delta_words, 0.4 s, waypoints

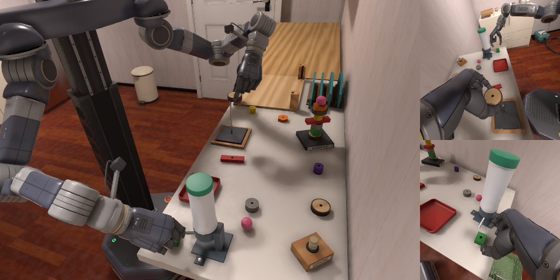R -144 548 392, 10 93 36, 97 0 -25, 30, tips 15 16 124, 15 78 125, 6 43 74, -10 40 66, -21 39 60. L 53 415 825, -38 93 3, 7 0 100, 29, tips 15 -15 124, 16 -73 125, 6 -45 63, -10 -43 56, -22 -42 51. Base. Camera 609, -5 59 81, 100 8 0

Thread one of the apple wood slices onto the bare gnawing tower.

R away 1 open 1t500500500i501500500m500500500r500500500l500500500 L left 12 down 5 away 17 close 15t501484498i502515497m500500500r500501500l500500500 B500500500
